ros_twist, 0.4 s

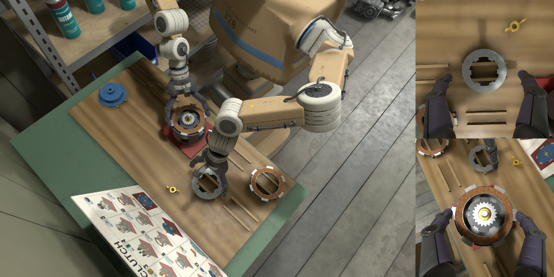R 428 92 119, 21 48 -85, 91 -41 0, 118, tips 0 -68 146, 0 66 147. L 504 287 65, 23 3 -97, 10 -100 0, 126, tips 0 72 146, 0 -71 147. Base. Camera 711 500 970, -30 -32 -90, -76 65 2

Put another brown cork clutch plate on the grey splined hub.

right_twist: {linear: {x: -0.001, y: 0.000, z: -0.005}, angular: {x: 0.00, y: 0.00, z: 0.00}}
right_gripper: {position: 0.103}
right_thumb: {thumb_x: 0.000, thumb_y: 0.000, thumb_z: 0.000}
right_index: {index_x: 0.000, index_y: 0.000, index_z: 0.000}
left_twist: {linear: {x: 0.000, y: -0.003, z: 0.001}, angular: {x: 0.00, y: 0.00, z: 0.00}}
left_gripper: {position: 0.126}
left_thumb: {thumb_x: 0.000, thumb_y: 0.000, thumb_z: 0.000}
left_index: {index_x: 0.000, index_y: 0.000, index_z: 0.000}
cmd_vel: {linear: {x: 0.000, y: 0.000}, angular: {z: 0.000}}
